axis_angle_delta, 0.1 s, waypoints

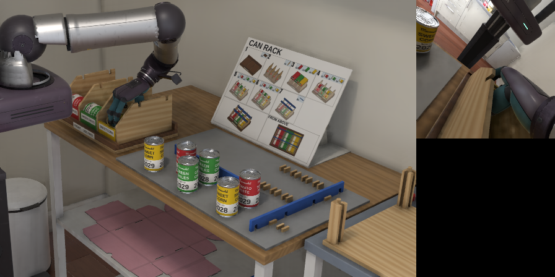R 403 93 884, -21 7 -98, -98 -6 21, 48, tips 15 14 124, 24 77 125, 7 77 125, -10 43 56, -22 42 51. Base. Camera -618 -1530 1662, 59 71 -39, 78 -63 4

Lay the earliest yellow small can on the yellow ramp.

position: 0.0 -0.1 0.3; rotation: 0.97 -0.18 0.14 0.1; gripper: 5.5; thumb: 0.0 -0.5 0.0; index: 0.0 0.4 0.0; middle: 0.0 0.5 0.0; ring: 0.0 0.0 0.0; little: 0.1 -0.1 0.1
base: 0.0 0.0 0.0
